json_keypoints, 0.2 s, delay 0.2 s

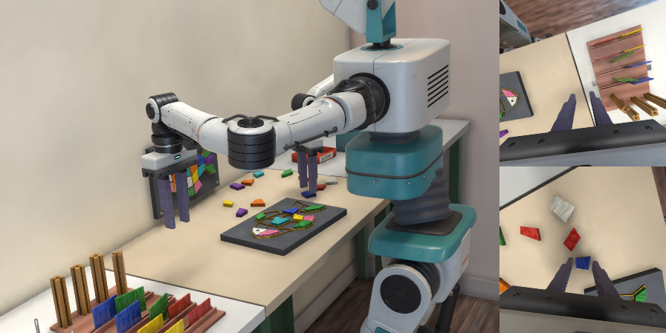R 400 -225 32, 0 0 -100, -82 57 0, 48. L 401 435 175, 0 0 -100, 16 99 0, 34. Base. Camera -524 1591 751, 50 -81 -30, -86 -51 -8
{"right": {"points": [400.0, -225.7, 152.3, 428.0, -244.5, 32.3, 372.3, -206.1, 32.3]}, "left": {"points": [401.1, 434.9, 295.1, 405.0, 461.6, 175.1, 396.1, 408.1, 175.2]}, "base": [0.0, 0.0, 0.000]}

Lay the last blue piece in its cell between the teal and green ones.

{"right": {"points": [400.3, -226.0, 141.8, 428.2, -245.3, 21.8, 372.8, -206.3, 21.9]}, "left": {"points": [401.1, 435.0, 295.0, 405.0, 461.7, 175.0, 396.2, 408.1, 175.1]}}
